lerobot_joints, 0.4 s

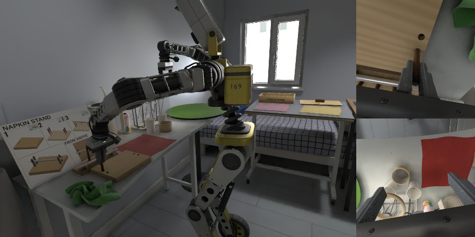R joints 116 43 -91 111 -66 98 -110, 374 -150 1107, 0 0 -100, 0 100 0, 110. L joints 87 64 -112 93 82 -53 21, 482 365 826, 24 -4 -97, 18 98 1, 11. Torso joints 409. Base. Camera -188 1001 1240, 39 -88 -28, -92 -38 -7
{"right_j1.pos": 116.4, "right_j2.pos": 42.8, "right_j3.pos": -91.5, "right_j4.pos": 110.8, "right_j5.pos": -65.9, "right_j6.pos": 98.3, "right_j7.pos": -110.5, "right_grip.pos": 100, "left_j1.pos": 86.9, "left_j2.pos": 64.5, "left_j3.pos": -111.6, "left_j4.pos": 92.6, "left_j5.pos": 81.5, "left_j6.pos": -52.9, "left_j7.pos": 21.4, "left_grip.pos": 10, "t1.pos": 409.1, "forward.pos": 0.0, "left.pos": 0.0, "turn_left.pos": 0.0}

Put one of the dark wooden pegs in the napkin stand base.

{"right_j1.pos": 116.4, "right_j2.pos": 42.7, "right_j3.pos": -91.5, "right_j4.pos": 110.6, "right_j5.pos": -65.9, "right_j6.pos": 98.3, "right_j7.pos": -110.5, "right_grip.pos": 100, "left_j1.pos": 84.6, "left_j2.pos": 63.3, "left_j3.pos": -111.8, "left_j4.pos": 90.9, "left_j5.pos": 81.0, "left_j6.pos": -50.6, "left_j7.pos": 21.5, "left_grip.pos": 0, "t1.pos": 409.0, "forward.pos": 0.0, "left.pos": 0.1, "turn_left.pos": 0.0}
